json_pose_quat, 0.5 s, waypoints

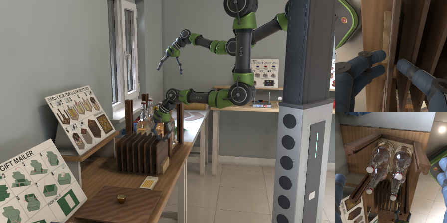R 788 66 1243, 9 16 -98, -64 -75 -18, 126, tips 0 -75 145, 12 74 146, -12 74 146. L 437 389 932, 0 0 -100, 77 64 0, 15, tips 0 17 145, 12 -16 147, -12 -16 146. Base. Camera -839 1306 1414, 78 -59 -21, -60 -80 -1
{"right": {"position": [0.788, 0.066, 1.243], "rotation": [0.090, -0.934, 0.345, -0.014], "gripper": 0.126, "thumb": [0.000, -0.075, 0.145], "index": [0.012, 0.074, 0.146], "middle": [-0.012, 0.074, 0.146]}, "left": {"position": [0.437, 0.389, 0.932], "rotation": [0.001, 0.425, 0.905, 0.002], "gripper": 0.015, "thumb": [0.000, 0.017, 0.145], "index": [0.012, -0.016, 0.147], "middle": [-0.012, -0.016, 0.146]}, "base": [0.000, 0.000, 0.000]}

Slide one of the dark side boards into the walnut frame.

{"right": {"position": [0.782, 0.062, 1.239], "rotation": [0.105, -0.930, 0.353, -0.012]}, "left": {"position": [0.437, 0.389, 0.928], "gripper": 0.010, "thumb": [0.000, 0.013, 0.145], "index": [0.012, -0.011, 0.147], "middle": [-0.012, -0.012, 0.146]}}
